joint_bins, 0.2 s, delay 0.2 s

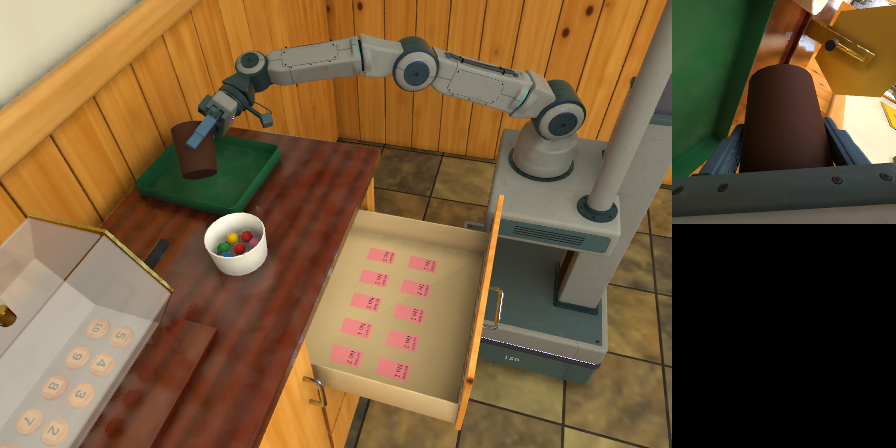R joints -20 60 6 32 66 53 -24, 768 462 400, 25 92 -29, -48 38 79, 78. Torso joints 358. Camera 174 1133 1034, 27 -63 -73, -94 -32 -8

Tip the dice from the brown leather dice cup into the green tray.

129 127 127 142 149 125 151 158 129
